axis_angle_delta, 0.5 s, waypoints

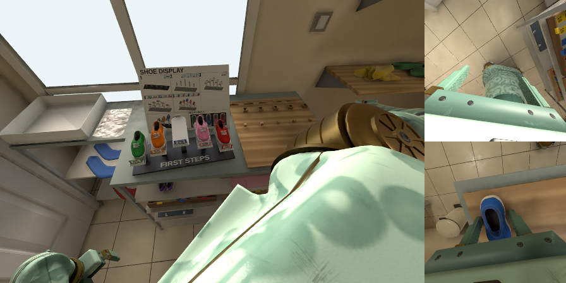R -18 -763 842, 1 -1 -100, 63 78 -1, 60. L 376 166 768, 0 0 -100, 0 -100 0, 110. Base. Head -50 49. Camera 104 -60 1406, 42 -50 -76, -76 -65 0

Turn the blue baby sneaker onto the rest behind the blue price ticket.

right position: 0.0 0.0 0.1; rotation: -0.92 0.12 -0.37 0.1; gripper: 3.6
left position: 0.0 0.0 0.0
base: 0.0 0.0 0.0
